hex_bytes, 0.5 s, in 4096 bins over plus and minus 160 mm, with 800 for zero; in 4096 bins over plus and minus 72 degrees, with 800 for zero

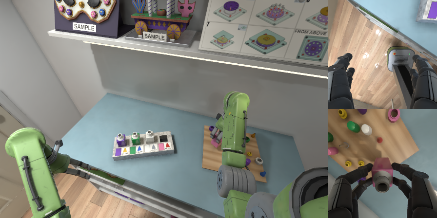R 299 643 436, 1 100 0, -78 1 -62, 38, tips 18 -27 146, 18 27 146, -18 27 146, -18 -27 146. L -391 606 218, 0 100 0, 99 0 17, 126, tips 18 74 147, 18 -74 147, -18 -74 147, -18 74 147. Base. Head -10 45. Camera 772, 0 71 71, 100 0 0

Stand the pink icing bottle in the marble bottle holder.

477B9379A80A7FC5BCD17800800800800800800800800800800800800800800800800800800000800800800800800800800800800800800800800800800800800
